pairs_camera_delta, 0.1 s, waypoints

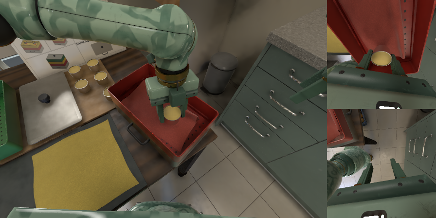R 318 -42 332, -12 44 89, 73 -57 38, 51. L 23 16 404, 4 69 73, 96 -24 17, 50. Base. Head 2 57. Camera 1247, 0 -55 -84

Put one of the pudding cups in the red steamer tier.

R: position x=+0 y=+1 z=+0 rotation rx=-0.6 ry=+0.2 rz=+0.0 | L: position x=+0 y=+9 z=+15 rotation rx=+0.1 ry=+0.1 rz=-0.1 grip=-8 | base forward=+0 left=+0 turn_left=+0.0 | head pan=+0.7 tilt=-0.3
